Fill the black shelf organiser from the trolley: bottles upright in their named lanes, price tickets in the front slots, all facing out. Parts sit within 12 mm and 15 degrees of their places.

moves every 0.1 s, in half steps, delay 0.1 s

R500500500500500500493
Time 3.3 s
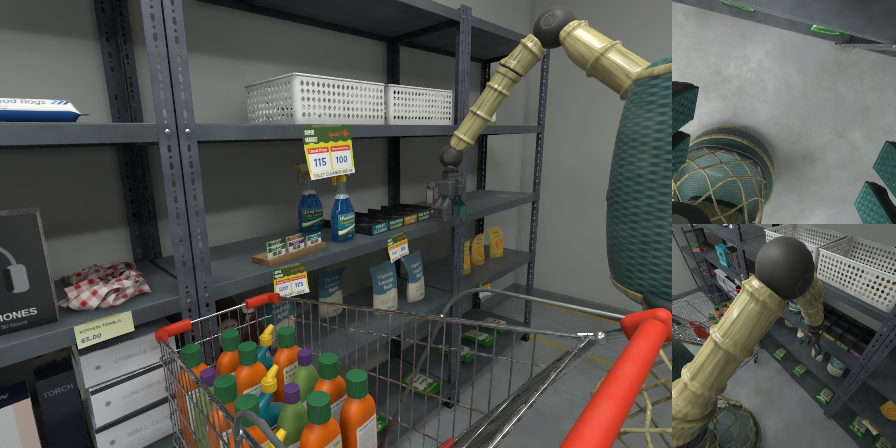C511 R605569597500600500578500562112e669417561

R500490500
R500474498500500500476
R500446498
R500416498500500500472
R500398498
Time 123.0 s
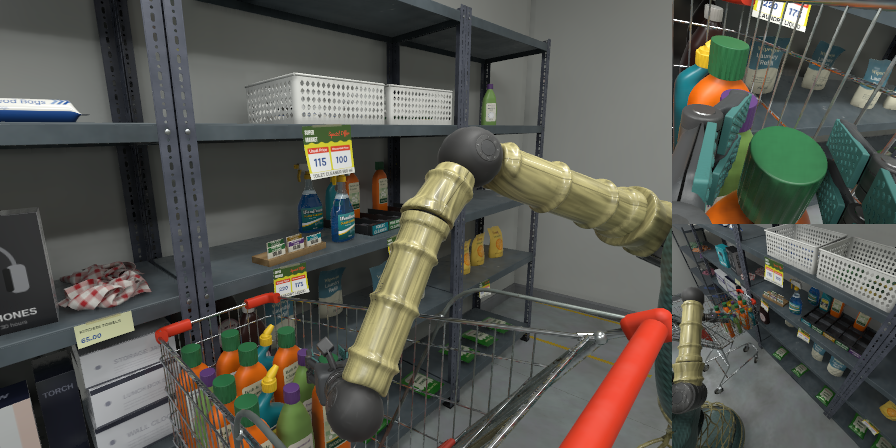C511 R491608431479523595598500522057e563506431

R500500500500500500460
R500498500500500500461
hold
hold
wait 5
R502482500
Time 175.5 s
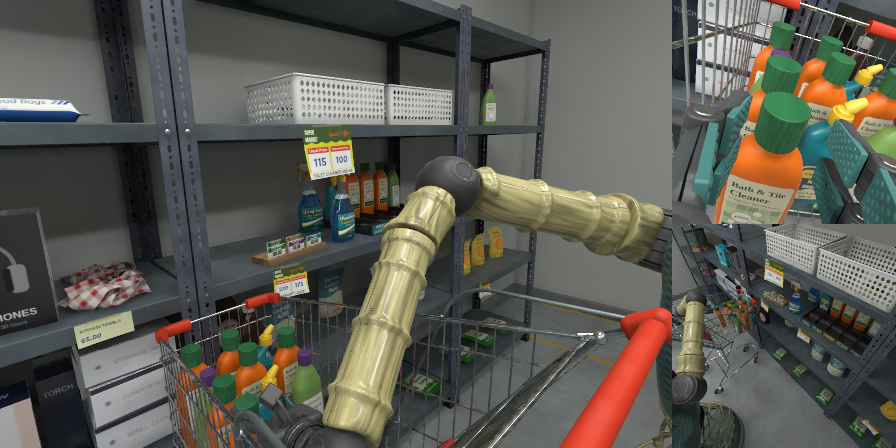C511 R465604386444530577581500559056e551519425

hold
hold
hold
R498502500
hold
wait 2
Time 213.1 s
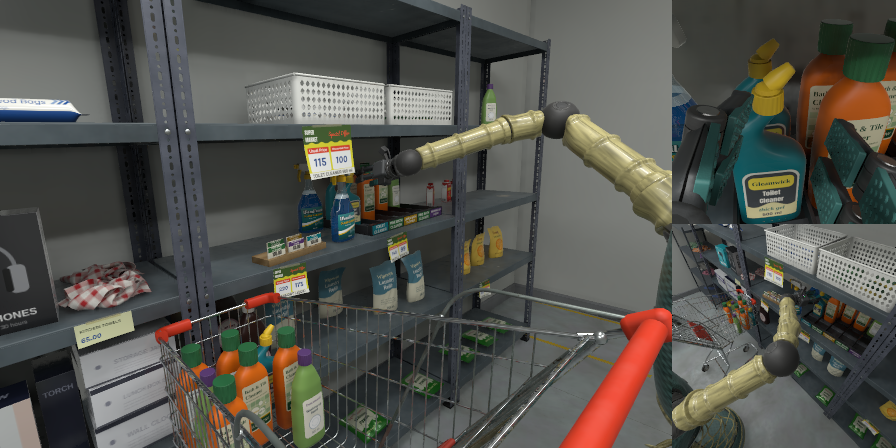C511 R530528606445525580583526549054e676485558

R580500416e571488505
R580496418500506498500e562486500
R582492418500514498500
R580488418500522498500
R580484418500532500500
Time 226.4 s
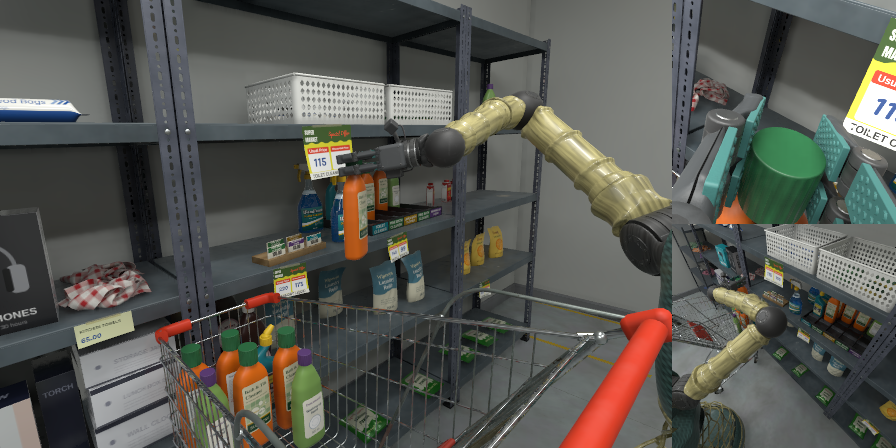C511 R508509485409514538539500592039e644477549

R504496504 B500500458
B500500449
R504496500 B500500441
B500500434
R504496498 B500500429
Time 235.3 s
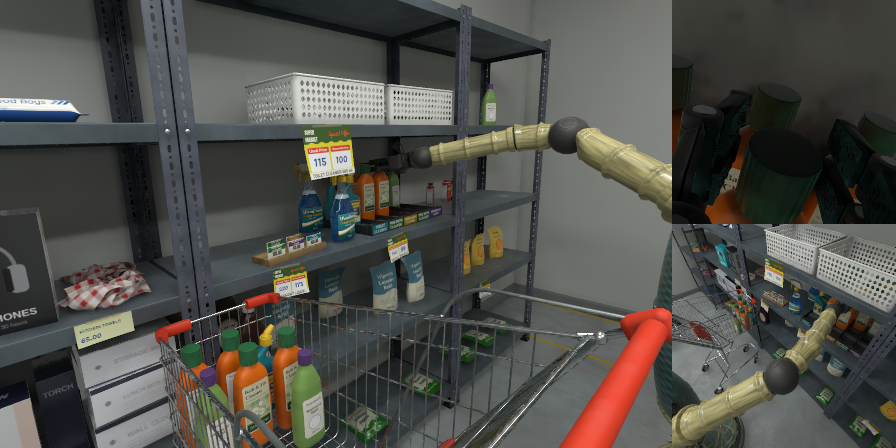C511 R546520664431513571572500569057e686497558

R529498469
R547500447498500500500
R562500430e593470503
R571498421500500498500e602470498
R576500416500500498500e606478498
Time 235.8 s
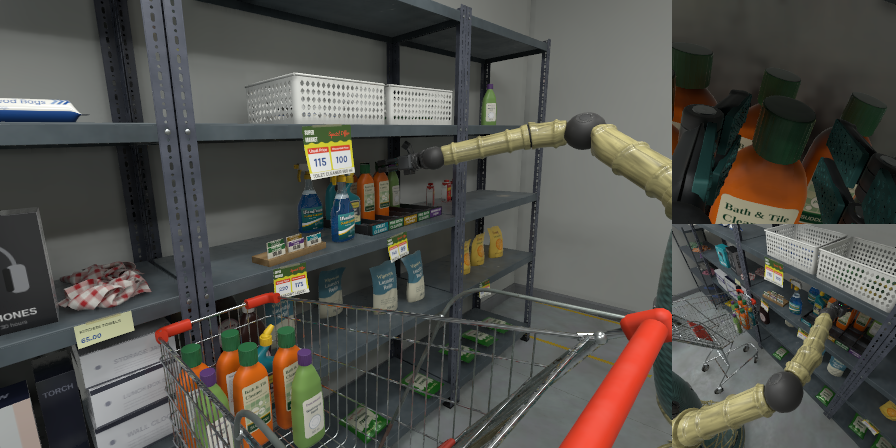C511 R556521653431514572572501569057e702493560

R580500416e606484496
R580500418e604488492
R580500418e601492488
R580498416498502498500
R582494416498510498500
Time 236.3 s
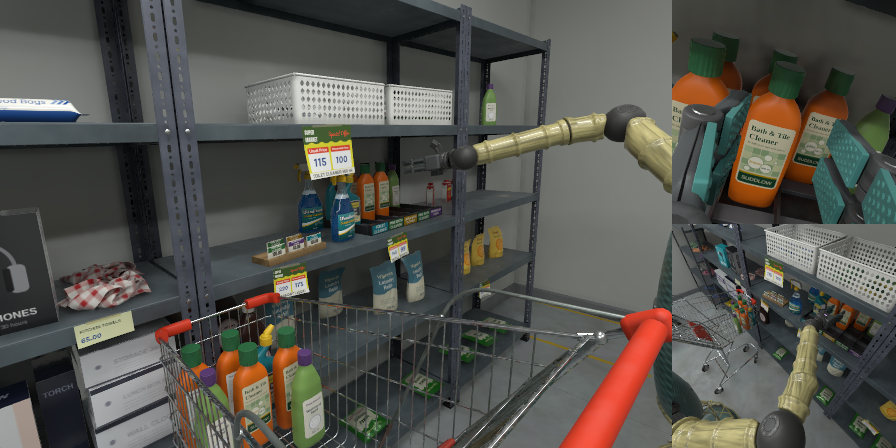C511 R578520630432514572572500569057e731490558

R582490418496518496500
R581486420491530493500
R582484418491538493500e524438454
R580482416491536493500e520442454
R580486418491530495500
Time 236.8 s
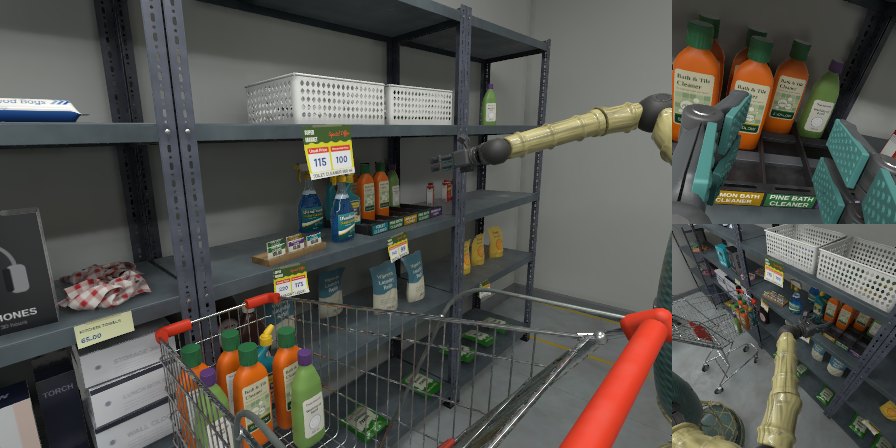C511 R601518607448519583585501553057e748481550

R577494424494518497500
R566500437496510496500e552518495
R546500455e542544516
R524500478e524538518
R507500491e509518509
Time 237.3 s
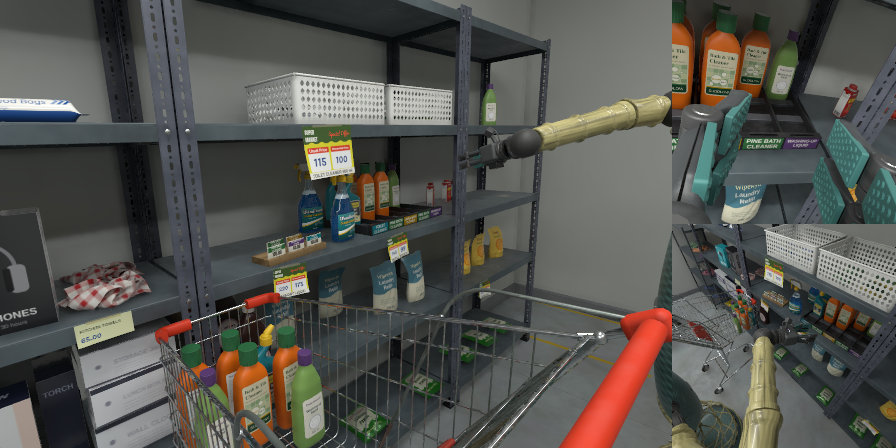C511 R620516588462524589592500540057e760482546

R502500496
hold
hold
hold
hold
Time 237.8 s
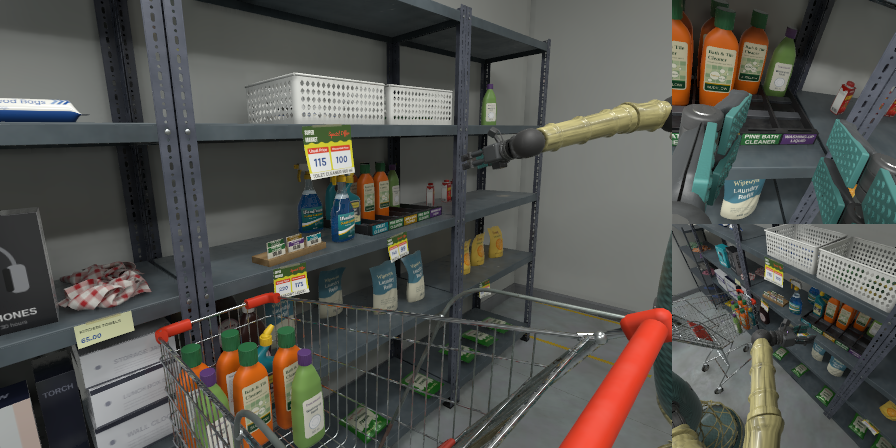C511 R621516587462525589592500539057e761484547

R496500498
hold
hold
hold
hold
B500500504
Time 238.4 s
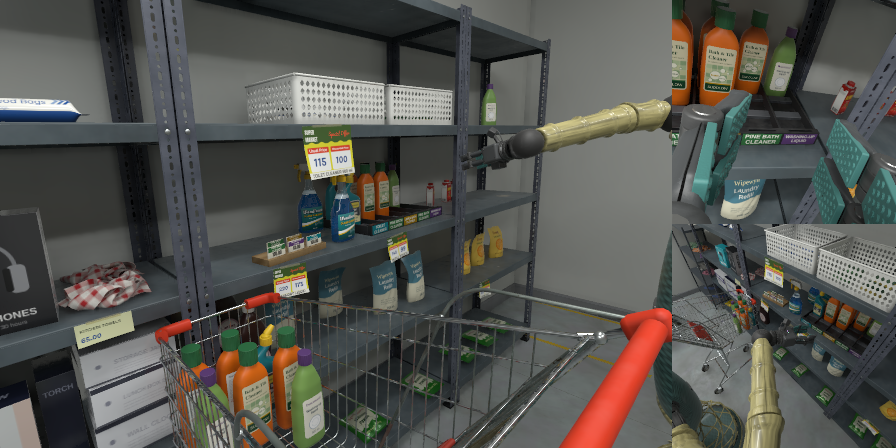C511 R621516587462525589592500539057e761484547

B500500513
B500500524
R494502499 B500500535
B500500545
B500500553
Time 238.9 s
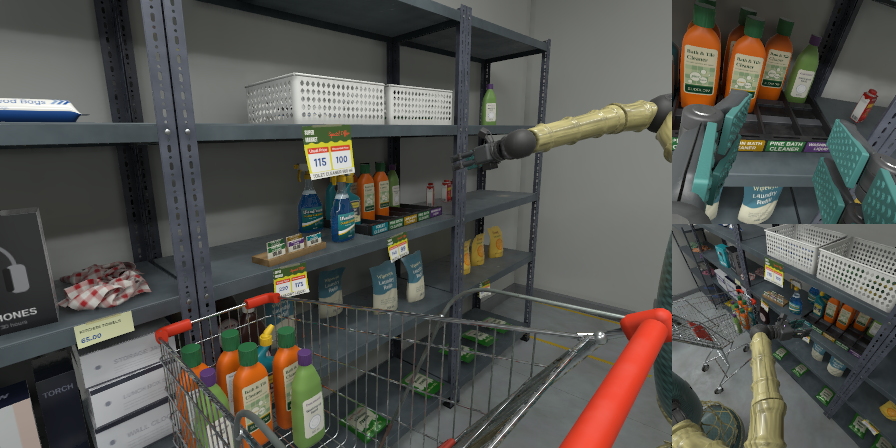C511 R608516582456525586589500546057e750484551

R498498496 B500500561
B500500567
B500500572
R498500498 B500500575
B500500577
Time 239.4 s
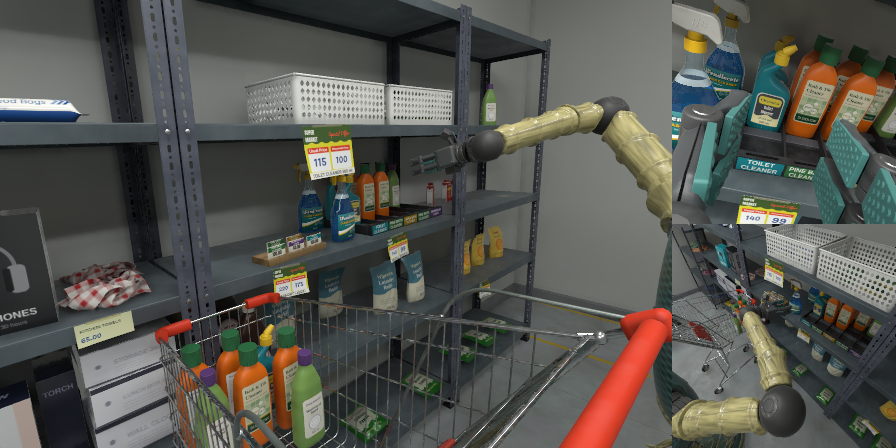C511 R565516555437525573576500565057e710483560

B500500577
B500500576
B500500573
B500500569
B500500562
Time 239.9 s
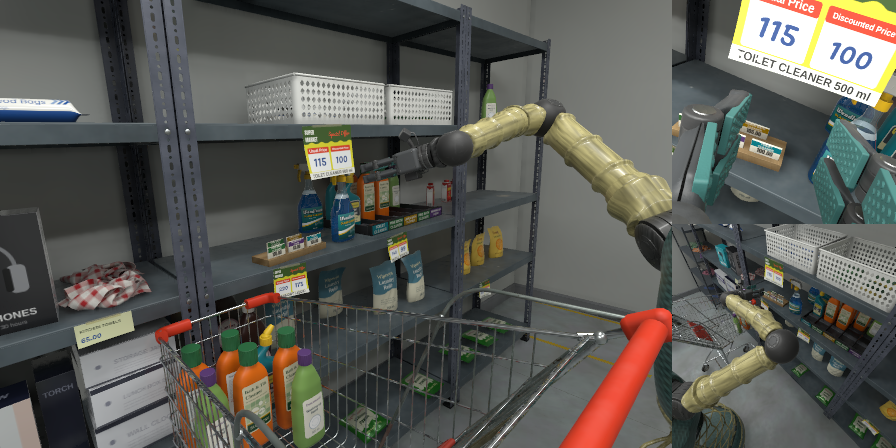C511 R527516515420525554556500583057e661483557

B500500555
R502498500 B500500547
R502498500 B500500538
R502498502 B500500527
B500500516
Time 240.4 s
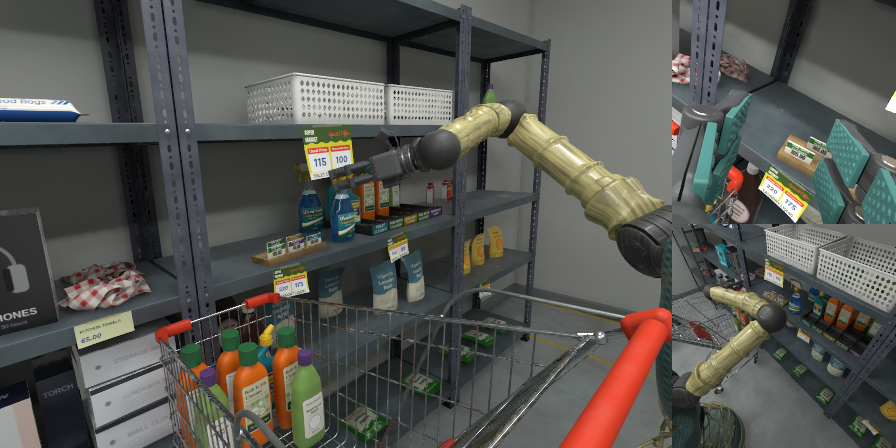C511 R504516476410525536537500593057e629483547

R504500504
hold
hold
R500498498
hold
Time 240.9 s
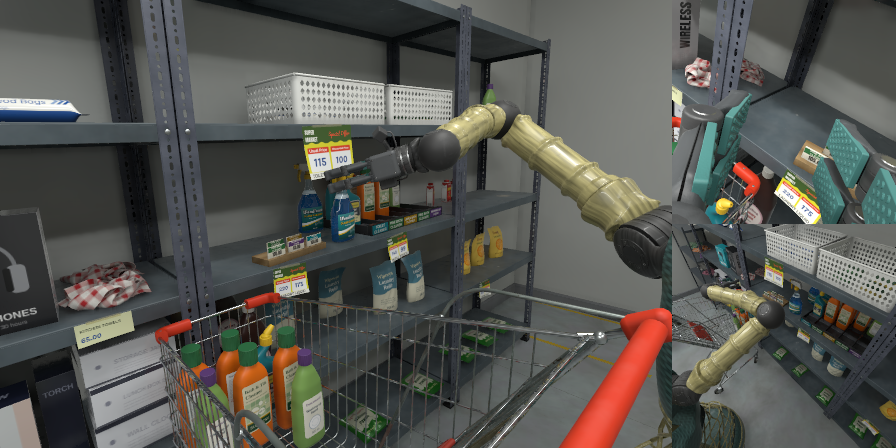C511 R502516469408525532533500594057e626484546

hold
R500500498
R489506491500502500500
R474516478500506500500
R450528461500512498500
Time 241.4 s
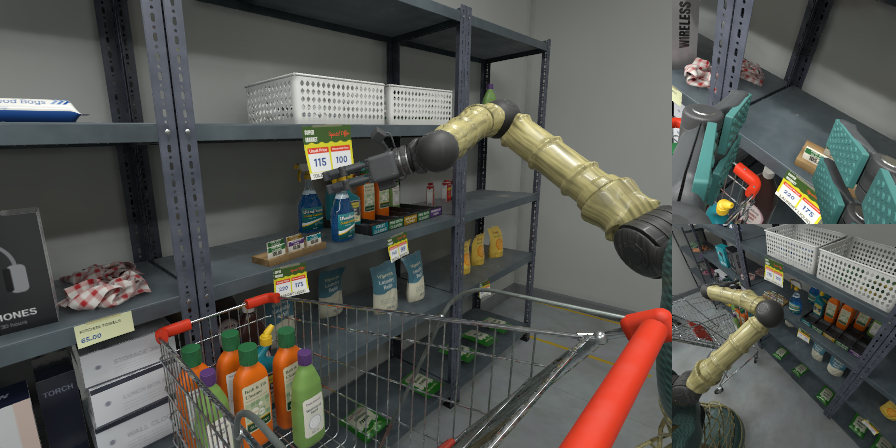C511 R501517469409525532533500594057e624483545

R431540448500518498497
R420548439500520498500
R415550436500520498500e389484386
R415552434500520498500e388500384
R415554434500520498500e394510382
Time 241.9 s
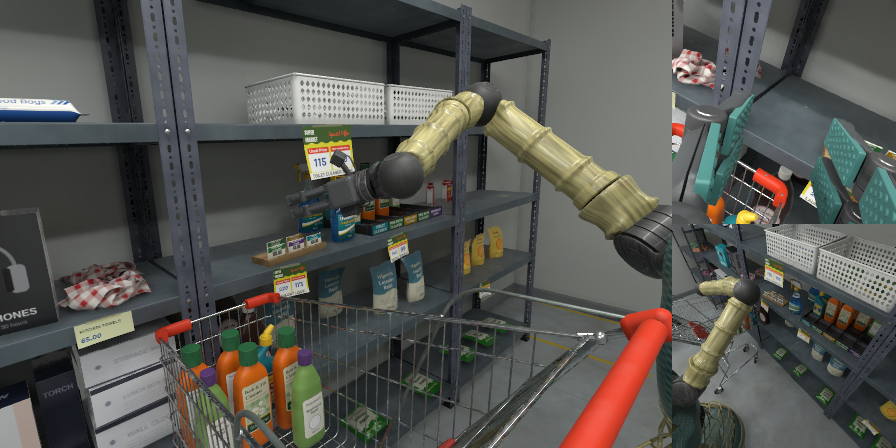C511 R479529453417527548550500587054e599474519

R415552432498520498500e402520383
R415550434498520500497e408530382
R413550436500520500500e412542384
R413552436500520498497e419552385
R418558438498518498500e425562387
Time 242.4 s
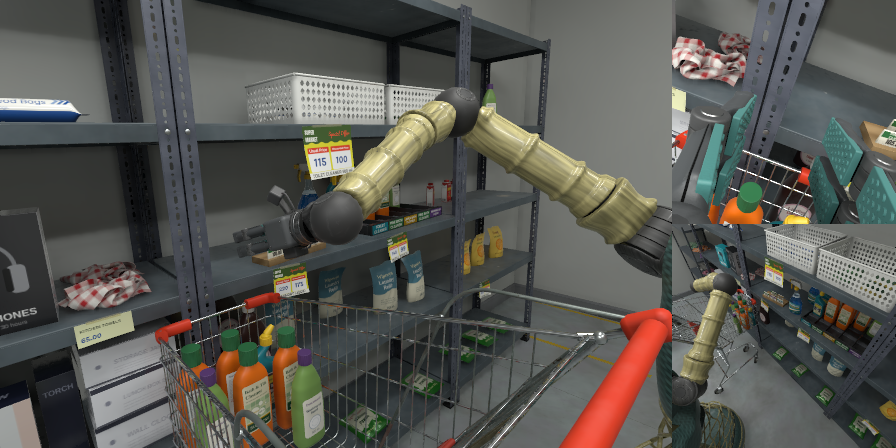C511 R455544435428529563566500575050e572481486

R426566439498516500500e431572392
R436580446500514500500e438580403
R449592455500512500500e448582417
R471606469498508500500e460576442
R490614479e468570465
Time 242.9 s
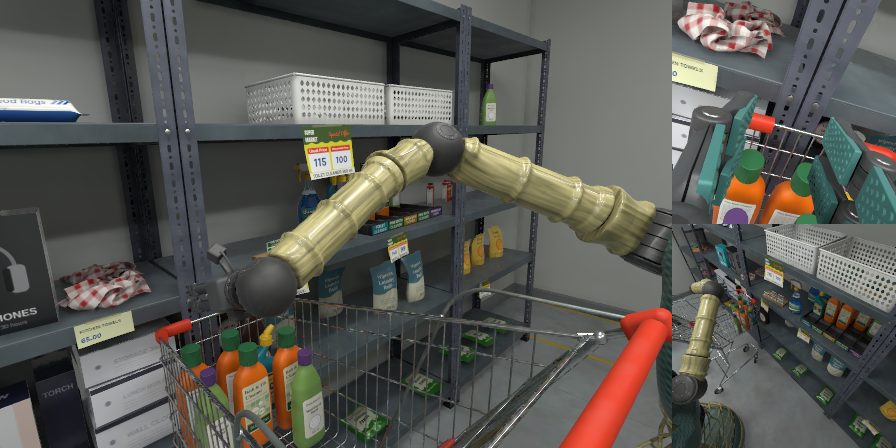C511 R438566420439531573577500564050e554502458

R501616488500500502500e474566478
R505616493e476566482
R507606493e483558486
R507592493e487550485
R505564493e489540489
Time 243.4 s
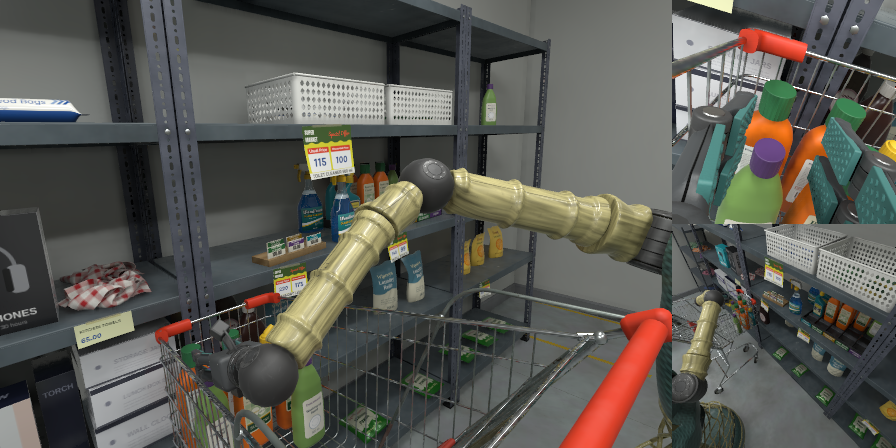C511 R438595417440531574577500563050e547520450

R504542496
R502520500
R502506500
hold
hold
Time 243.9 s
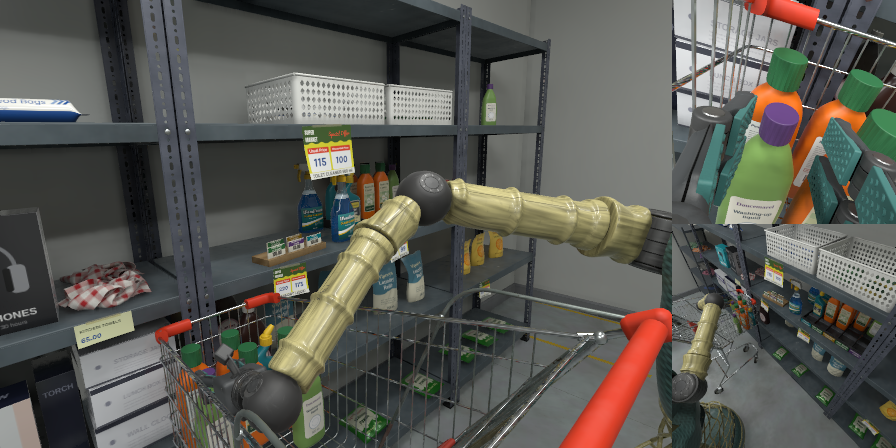C511 R439606416440531573577500563050e545527448

R493504509504500502500
R482508520509500505500
R473514529511500509500
R467514533513500511500
R471512535511500511500
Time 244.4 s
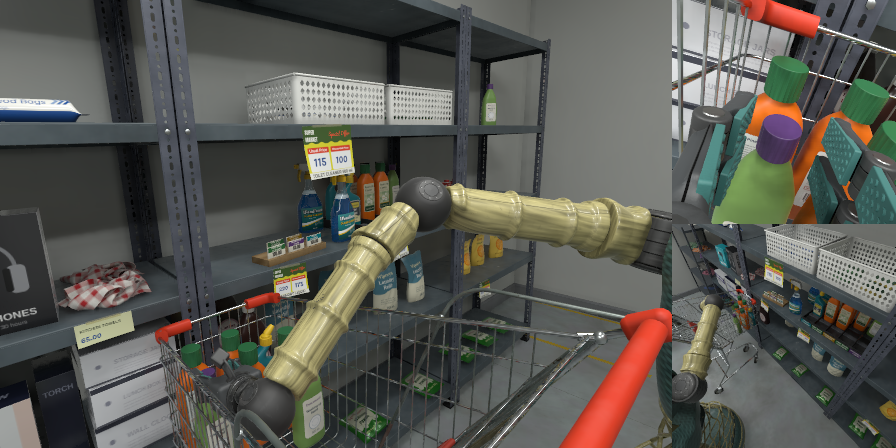C511 R434608421439523575577500563050e545530447

R473506533509500509500e496526504
R478502526507498505500
R484504520504498504500
R491498511
R500500502502500500500
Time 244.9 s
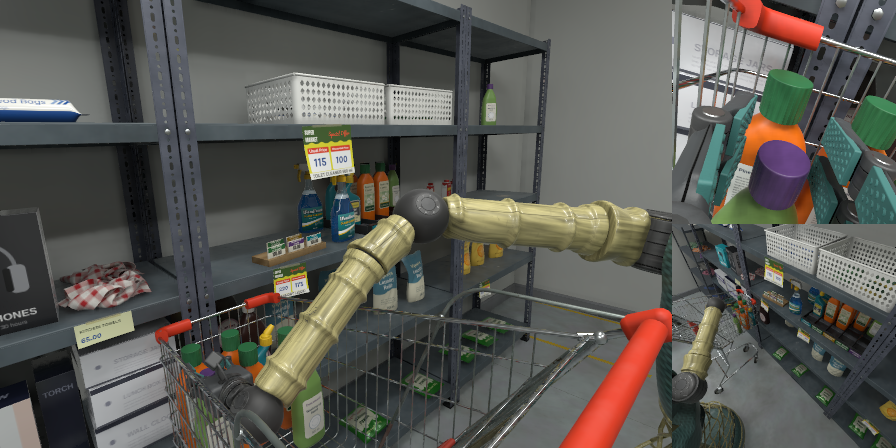C511 R428610428437514576577500564050e543536446

R502498500
R500500500500500500460
R500500500500500500460
R500500500500500500460
R500498500500500500462
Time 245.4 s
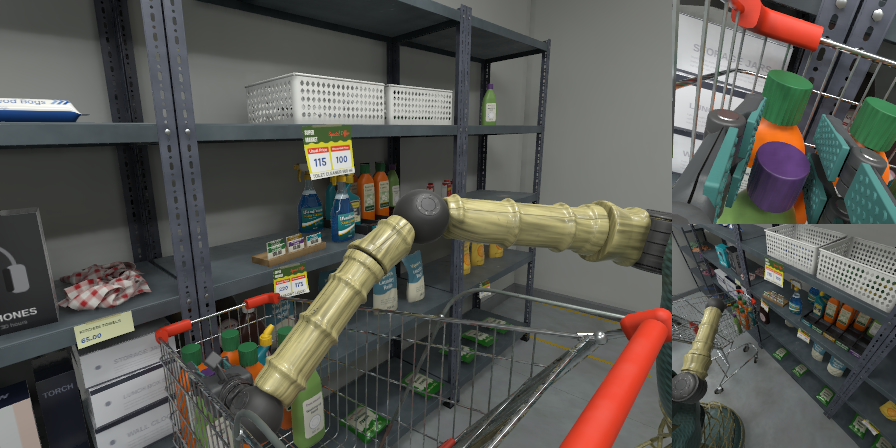C511 R428610429437514576577500564029e543536446

hold
R502498500
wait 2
R506484499
R510466499
R514440501
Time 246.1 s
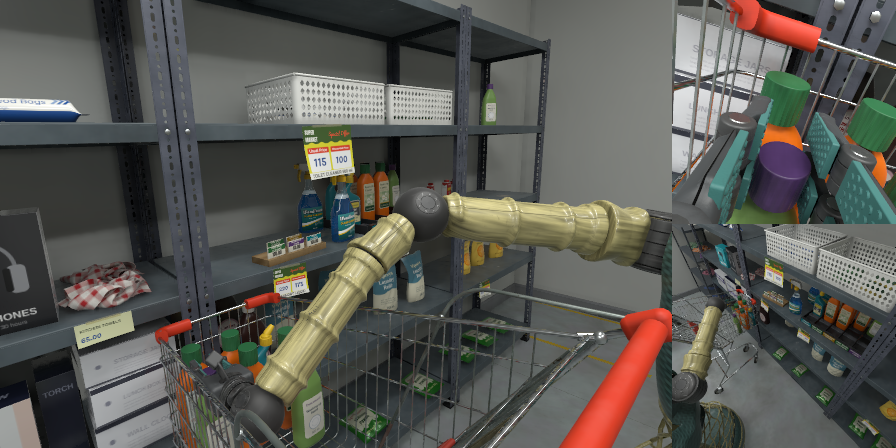C511 R428609429437514576577500564028e544535447

R516422500e510446521
R510400499e516434523
R504384500e518430516
R500374500e521428514
R500374500e523430512
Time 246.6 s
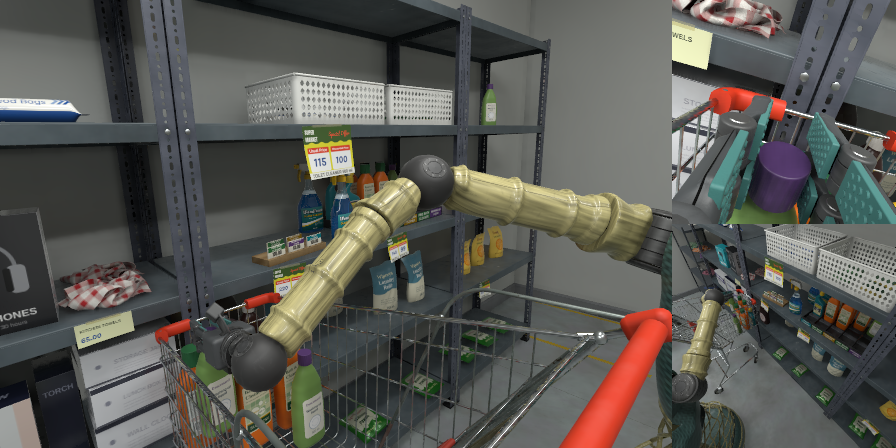C511 R431583429437514576577500564028e547518452

R500374498e525432510
R500374498e525438510
R502374500e525440506
R502374500e527442505
R502376500e526446503
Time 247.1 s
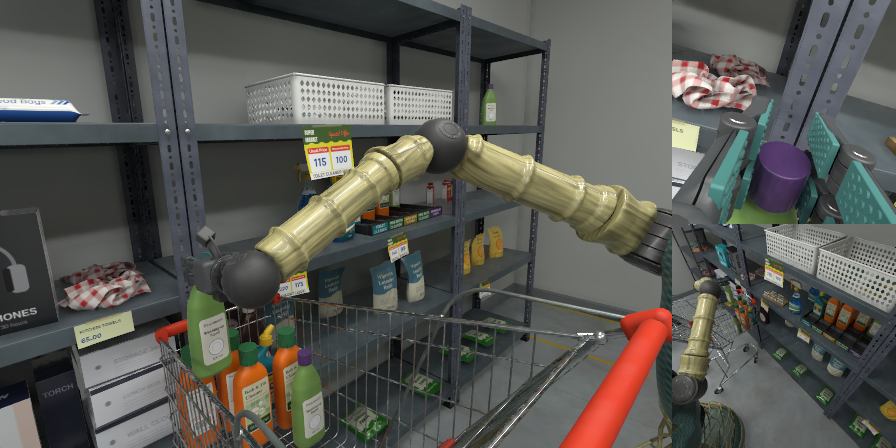C511 R431549429437514576577500564028e554500455

R502378502e527450505
R513380511500498500500e534444519
R530388523500494500500e544434542
R558414543500488500500e558428577
R580444561500486500500e571428608
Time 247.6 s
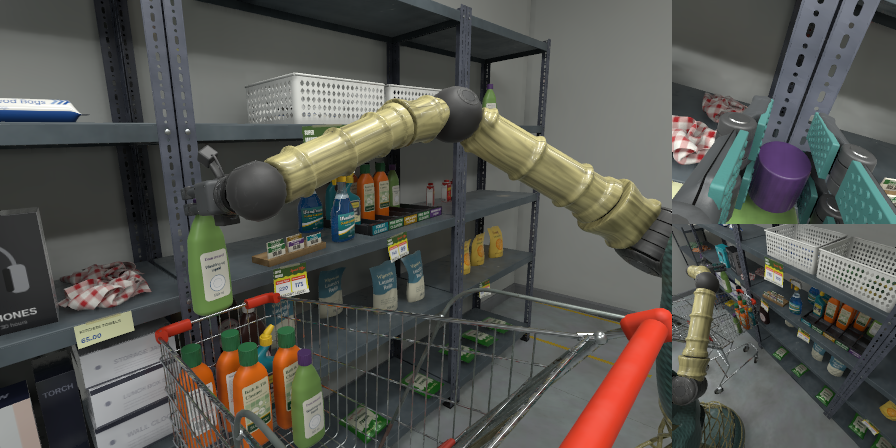C511 R434520431435514575576499565028e564484460

R591474572500484500500e578440623
R596490575500482500500e581454627
R595498573500482500500e585470626
R595496573498482500500e589480626
R597496573498482498500e593490626
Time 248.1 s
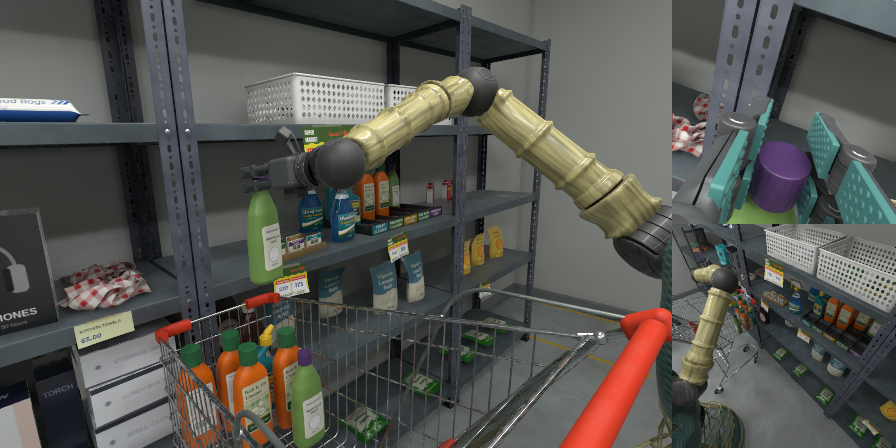C511 R461512452422513561562500579028e585469493

R597496573500482498500e596502625
R598498575500482498500e600516625
R595498573500482500500e604530625
R595496573500482500500e611546626
R595496573500482500500
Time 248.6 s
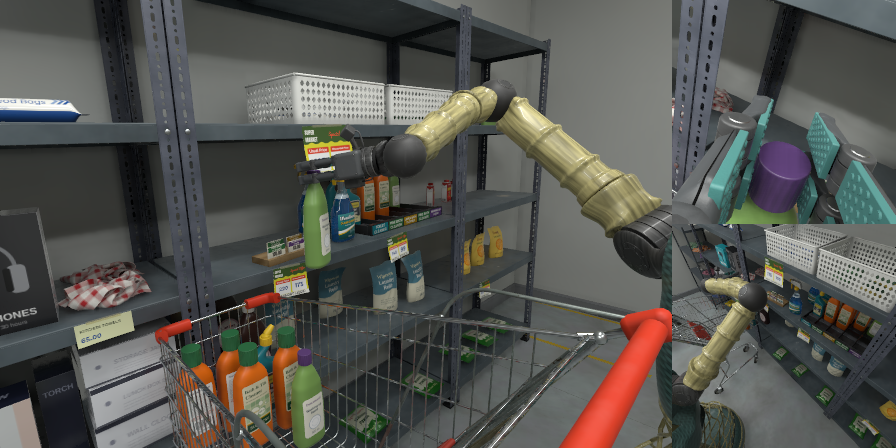C511 R485512470413514548548500588028e613471528

R591496568498484498500
R582498560498484498500
R560498542500488500500e569598586
R539500526500492500500e532594561
R515500513500498500500e511556533
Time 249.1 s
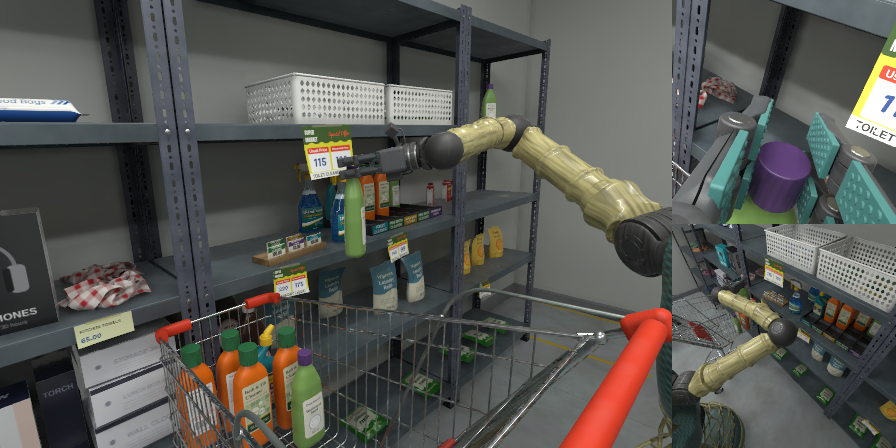C511 R509511488407514533533500594028e640494558

R504498504
hold
hold
hold
hold
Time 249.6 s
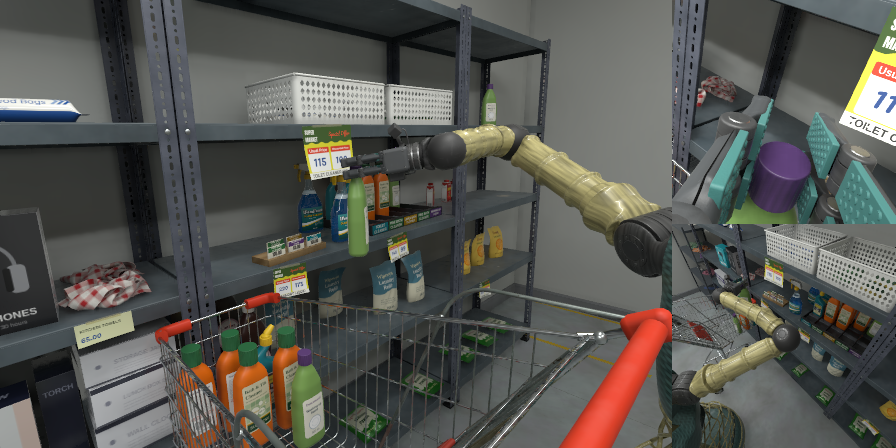C511 R510511489407514533533500594028e642501562

B500500495
B500500487
B500500477
R504496502 B500500467
B500500458
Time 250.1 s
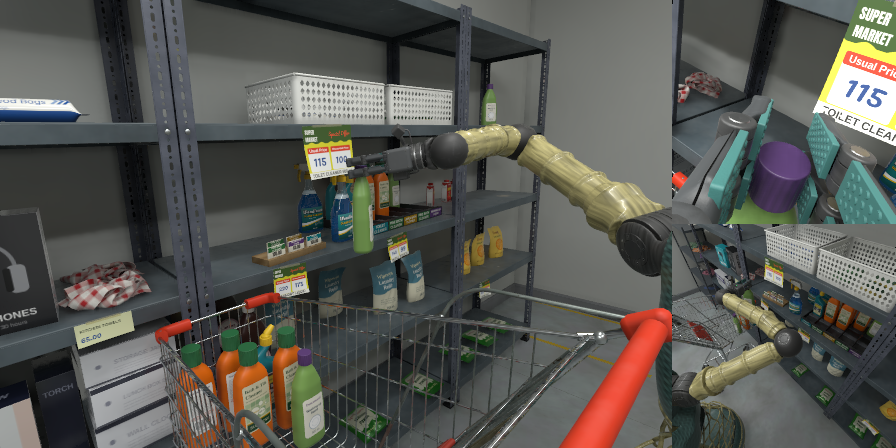C511 R515511499408514537538500593028e648501564

R504496500 B500500450
B500500443
R504496500 B500500436
B500500431
B500500427
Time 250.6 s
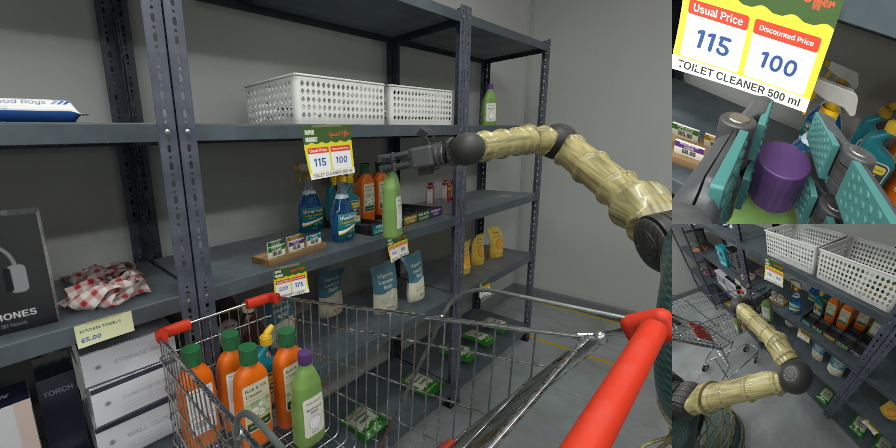C511 R542511535418514556557500582028e684502570

B500500424
B500500421
B500500421
B500500421
B500500424
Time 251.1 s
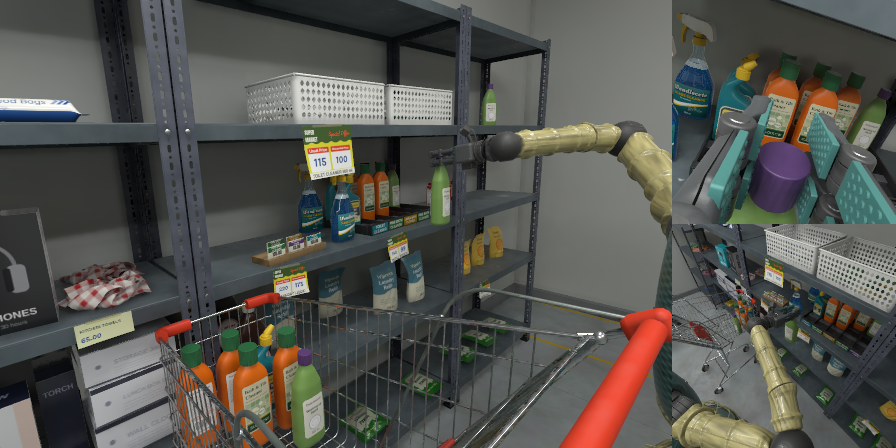C511 R591511574439514578578500562028e736502565

B500500427
B500500431
B500500436
B500500442
B500500450
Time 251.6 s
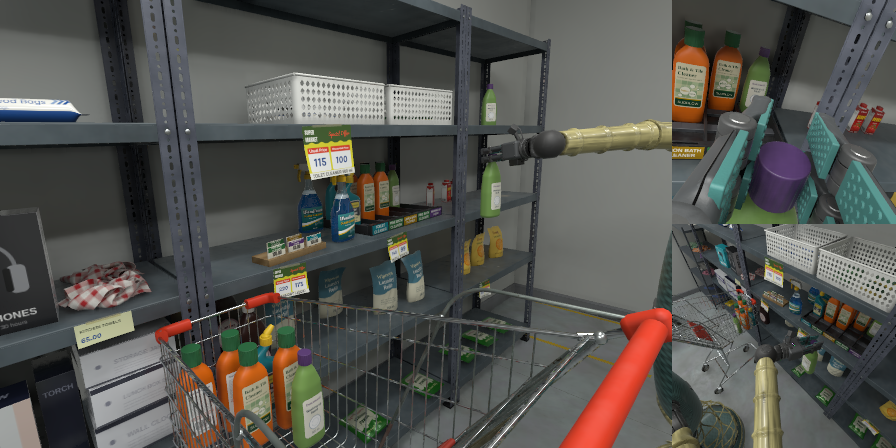C511 R643511595461514591592500539028e781502548

R496498496 B500500458
B500500466
B500500476
R498496498 B500500486
R494496499
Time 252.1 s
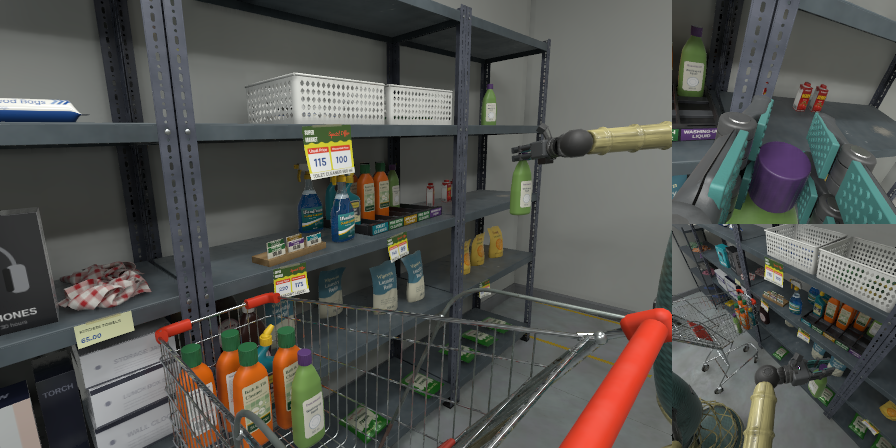C511 R670511600474514595596500526028e803502533

hold
hold
hold
hold
hold
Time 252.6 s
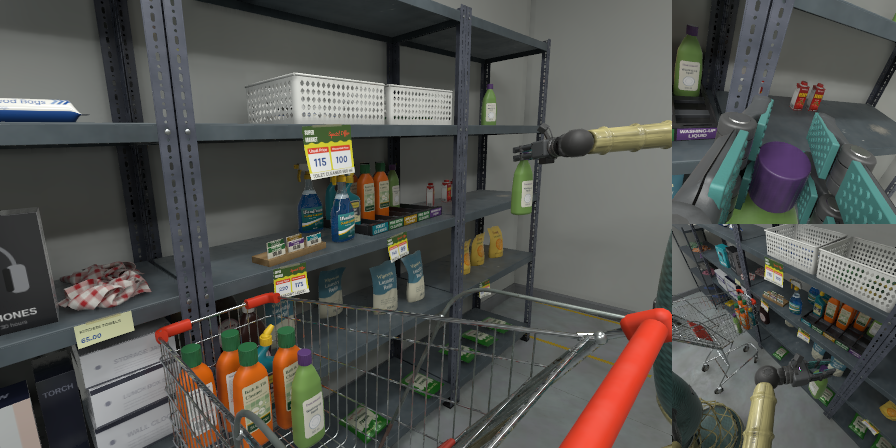C511 R670511600474514596597500526028e804501532

hold
hold
R487496511e487504513
R471496529e472502525
R447500555e447478529
R431498573
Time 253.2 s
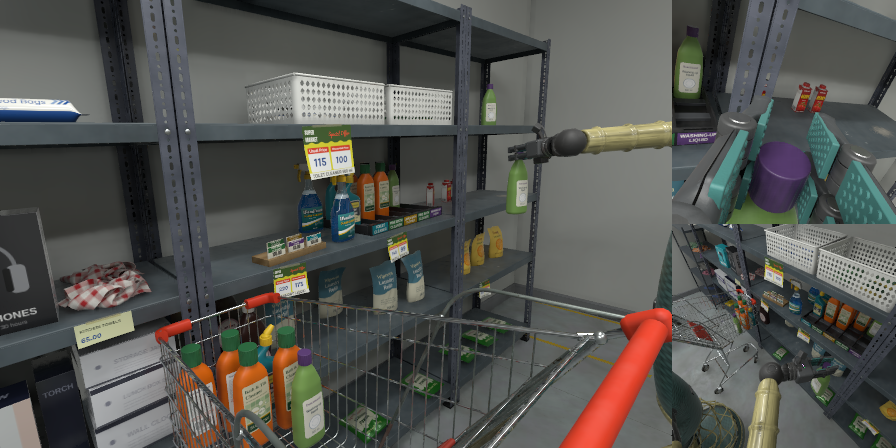C511 R667511603475514596597500526028e801501535

R418494584
R416492588502496500500
R412496591504486500500
R410500589504474502500
R412502585504464504500
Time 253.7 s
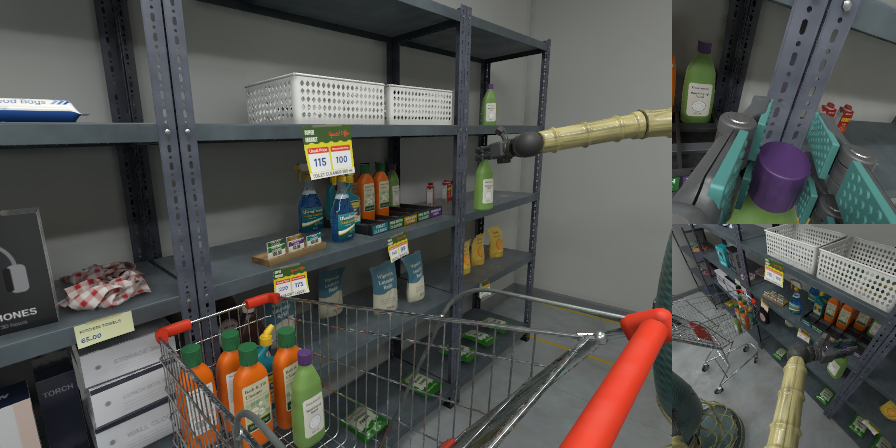C511 R642511630469513594595500532028e777490543

R415502577506460503500
R426500563506464501500
R433498553504470502500
R438496548502482502500
R441494550502492500500
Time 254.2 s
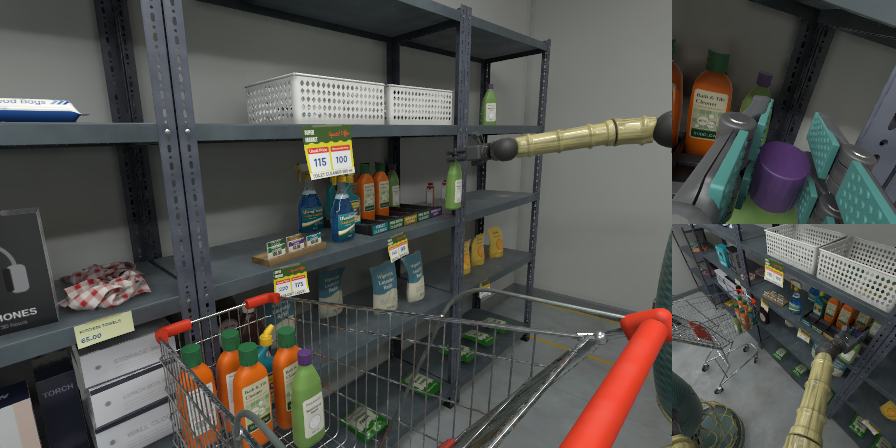C511 R620512649441509581581500559028e764495552

R439494556
R439494560
R439494560
R437494558e409502513
R441492560e407504511
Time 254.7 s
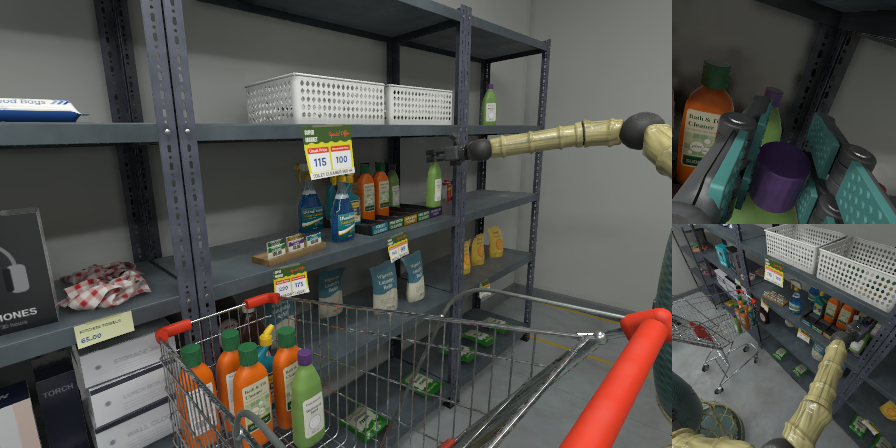C511 R605512664440509579580500561028e743496557

R446492564e408510509
R453492571e402512505
R455494575e396516502
R458492568e395518498
R461492558e399518494
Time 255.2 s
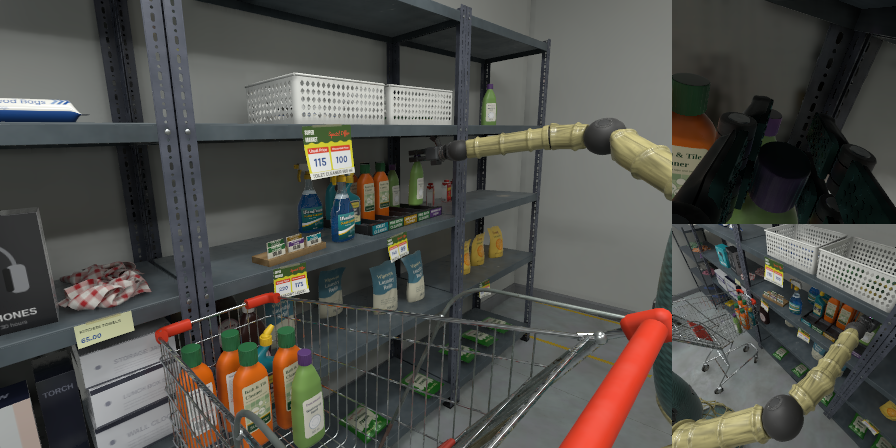C511 R589513686439509579579500561028e715499559

R470490545e410514489
R479488532e426510487
R491488515e459504490
Re487498495
Re500496498
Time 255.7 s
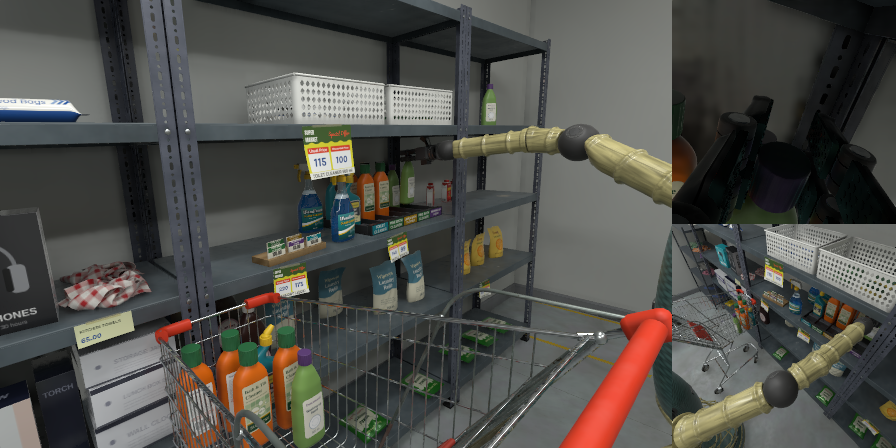C511 R582512696440509579580500560028e694503557

Re502498500
Re500500500
Re500500500
Re500498500
Re500498500
